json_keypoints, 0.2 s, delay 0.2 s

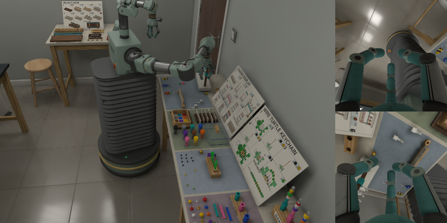R 459 -348 984, -1 0 -100, -94 34 1, 24, tips 0 -38 146, 10 6 146, -10 6 147. L 328 317 1036, 0 0 -100, 76 -65 0, 32, tips 0 24 146, 21 -12 147, -21 -12 147. Base. Camera -349 -1696 1867, 31 73 -61, 93 -36 3
{"right": {"points": [460.5, -348.5, 1104.3, 479.7, -355.3, 984.0, 438.1, -340.4, 984.6], "thumb": [0.0, -37.8, 146.5], "index": [9.8, 5.6, 146.5], "middle": [-9.6, 5.6, 146.6]}, "left": {"points": [328.1, 317.4, 1155.9, 347.6, 300.3, 1035.9, 307.7, 334.1, 1036.0], "thumb": [0.0, 24.4, 146.2], "index": [20.8, -11.9, 146.6], "middle": [-21.0, -12.1, 146.6]}, "base": [0.0, 0.0, 0.000]}

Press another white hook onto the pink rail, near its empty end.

{"right": {"points": [435.5, -384.3, 1002.6, 455.7, -390.7, 882.5, 414.1, -376.2, 882.8], "thumb": [0.0, -37.6, 146.4], "index": [9.8, 5.5, 146.5], "middle": [-9.6, 5.5, 146.5]}, "left": {"points": [328.1, 317.4, 1156.0, 347.7, 300.2, 1035.9, 307.7, 334.1, 1036.0], "thumb": [0.0, 24.0, 146.5], "index": [20.7, -11.8, 146.7], "middle": [-20.9, -12.1, 146.6]}}
